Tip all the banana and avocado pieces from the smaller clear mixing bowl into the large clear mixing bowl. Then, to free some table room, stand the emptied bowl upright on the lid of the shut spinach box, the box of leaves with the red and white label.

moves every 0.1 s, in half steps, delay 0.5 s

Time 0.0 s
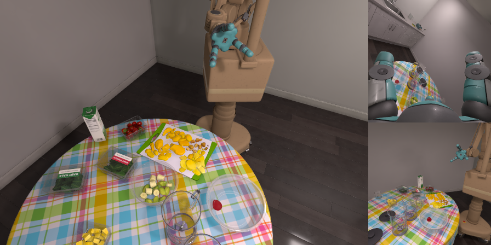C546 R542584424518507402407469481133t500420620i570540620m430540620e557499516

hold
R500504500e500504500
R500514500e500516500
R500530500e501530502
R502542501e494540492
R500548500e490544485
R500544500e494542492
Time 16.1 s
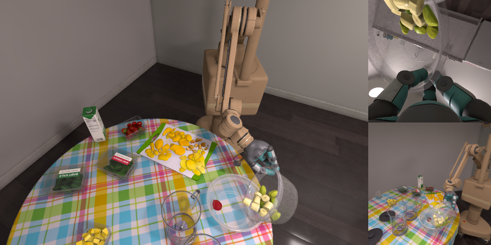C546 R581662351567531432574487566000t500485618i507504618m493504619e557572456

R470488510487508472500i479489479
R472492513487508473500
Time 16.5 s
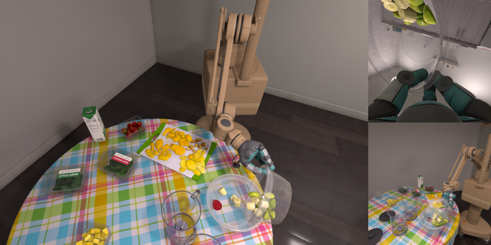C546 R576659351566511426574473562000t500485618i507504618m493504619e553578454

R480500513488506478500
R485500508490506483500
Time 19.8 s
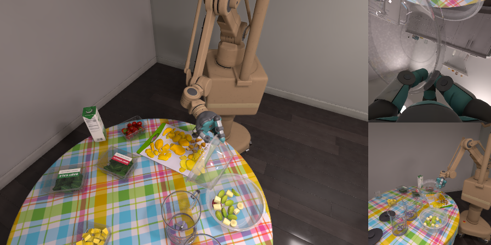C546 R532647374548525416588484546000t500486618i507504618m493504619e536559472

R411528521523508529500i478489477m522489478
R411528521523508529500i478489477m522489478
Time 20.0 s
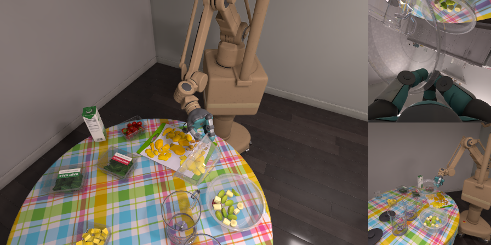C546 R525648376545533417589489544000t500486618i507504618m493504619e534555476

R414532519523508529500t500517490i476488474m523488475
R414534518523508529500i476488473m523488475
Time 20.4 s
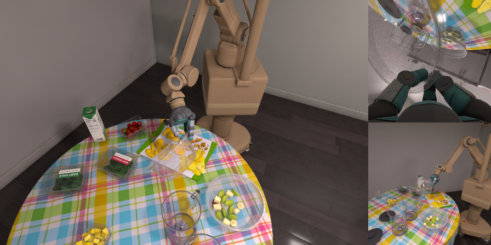C546 R505653381531555422593502538000t500486618i507504618m493504619e530553481

R423534516521508529500i476488473m523488475
R425536514522508527500i476488473m524488475
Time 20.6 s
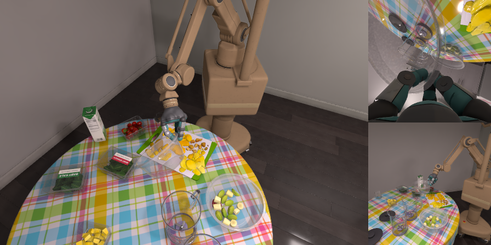C546 R493657384520567428593510535000t500486619i507504618m493504618e529553482

R430534514522508527500i476488473m524489475
R434532513522506527500i476488473m524489475
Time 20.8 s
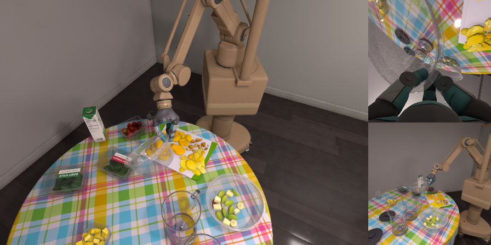C546 R483661387510574434592517534000t500486620i507504619m493504619e527554482

R440530512520506524500i475488473m523489475
R445530512518506524500i475488473m523489476
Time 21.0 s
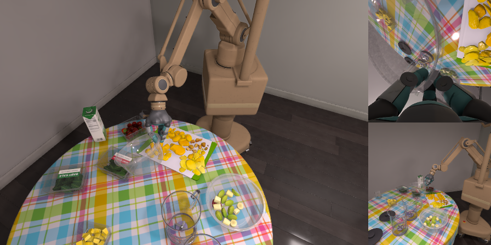C546 R474665389501580440591524533000t500486620i507504618m493504619e525556482

R452526507515506521500i475488473m524489475
R461522506514506518500i476488474m524489475
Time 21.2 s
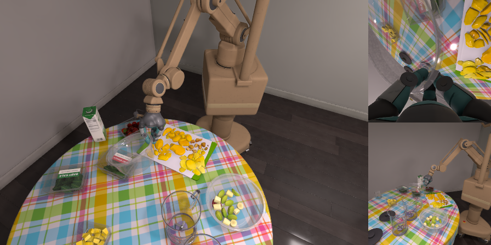C546 R466669391491584447589530533000t500486620i507504619m493504618e523559481

R472516505512504516500i476488474m524489475
R481512503509504513500i476488474m524489475
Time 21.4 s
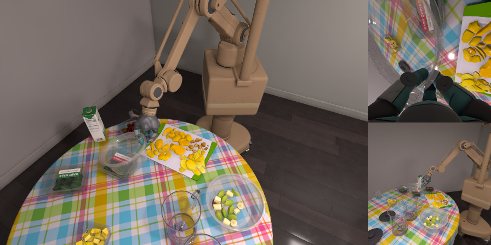C546 R460671392484587453588535534000t500486620i507504619m493504618e521562479

R489506501506502510500i476489474m524489475
Ri476489474m524489475
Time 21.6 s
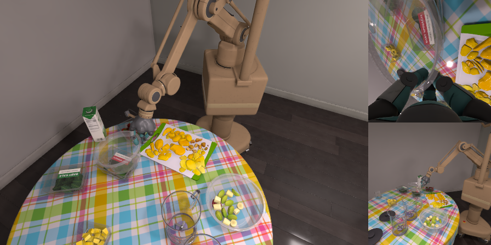C546 R452676394474588461585541535000t500486620i507504618m493504619e520565477

Ri476489474m524489475
R502500501i476489474m524489475
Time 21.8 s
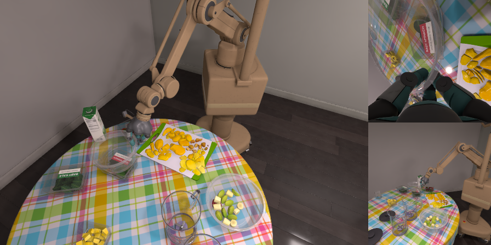C546 R448678394467588466583544535000t500486620i507504618m493504619e519568476

Ri476489474m524489475
Ri476489473m524489475
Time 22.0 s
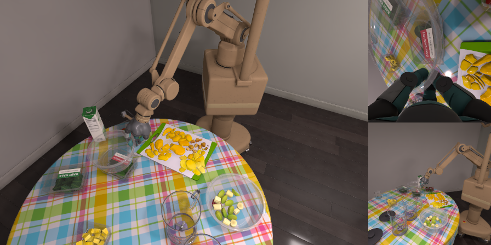C546 R446679395463588469581546535000t500486620i507504618m493504619e519569475

R500500500i476489473m524489475
R499508504499500502500i475489473m524489475
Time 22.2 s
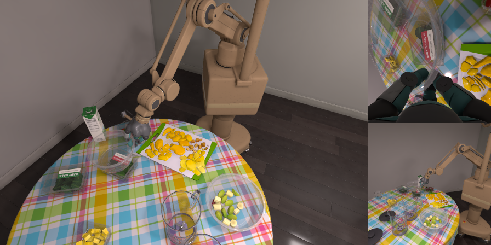C546 R446679395462588470581547536000t500486620i507504618m493504619e519570474

R498516506499500504500i475489473m524489475
R498518508497500503500i475489473m524489475
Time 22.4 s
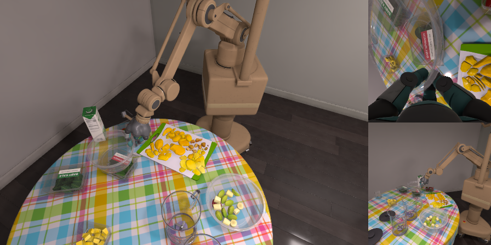C546 R446679395462588470581547536000t500486620i507504618m493504619e519570474

R498518508497500503500i475489473m524489475
R499516504i475489473m524489475
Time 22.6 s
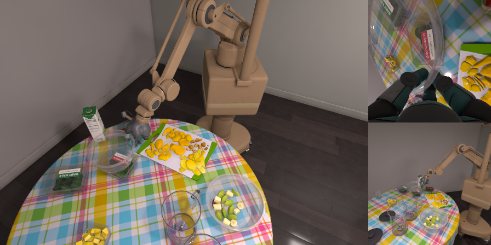C546 R446679395462588470581547536000t500486620i507504618m493504619e519570474

R500512500i475489473m524489475
R500508500i475489473m524489475
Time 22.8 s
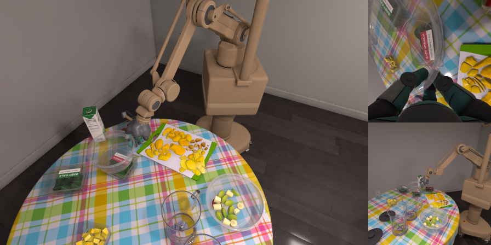C546 R446681395461587469580548536000t500486620i507504618m493504619e519570474

R499506502i475489473m524489475
Ri475489473m524489475
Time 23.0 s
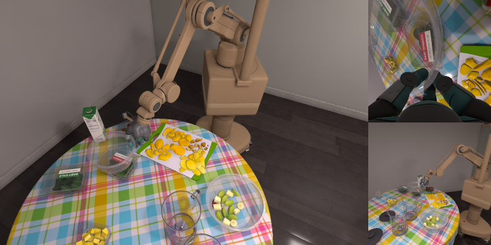C546 R446683396461586468580549535000t500486620i507504618m493504619e518572474

R498506499i475489473m524489475
Ri475489473m524489475
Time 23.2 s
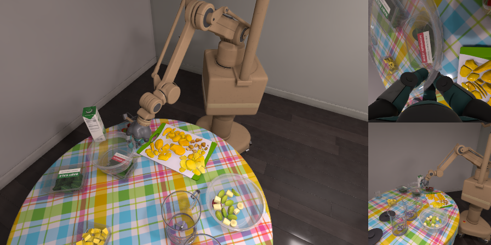C546 R445685396460586468579550535000t500486620i507504618m493504619e518573473

Ri475489473m524489475
Rt500513491i480491481m519491482
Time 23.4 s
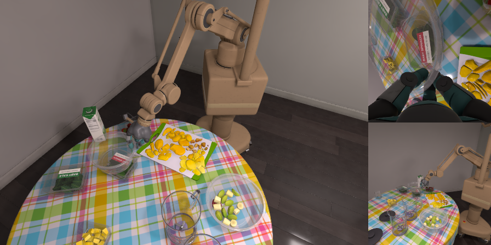C546 R446685396460586468579550535000t500486620i507504618m493504619e517573473

Rt500505498i492497495m507497495
Rt500499500i501500500m499500500
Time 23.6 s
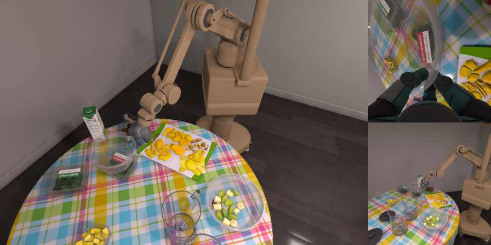C546 R446685396460586468579550535000t500486620i507504618m493504619e518573473

hold
Rt500499499
Ri500500501m501500500
Rt500498499i501501501m499501501
